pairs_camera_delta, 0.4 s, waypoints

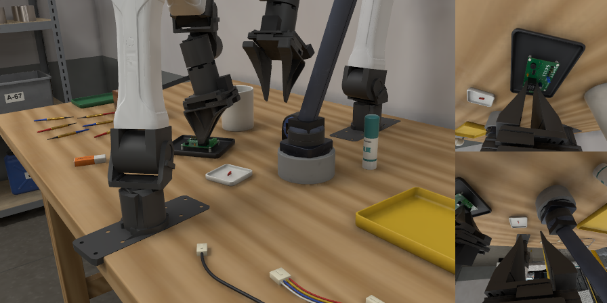R 89 -103 831, -17 98 -9, 90 11 -41, 34. L -53 -30 943, 27 93 26, 37 -35 86, 14. Camera 319, -5 -94 -34

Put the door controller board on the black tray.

R: rotation rx=-0.2 ry=+0.0 rz=+0.1 | L: rotation rx=+0.0 ry=+0.0 rz=+0.1 grip=+15
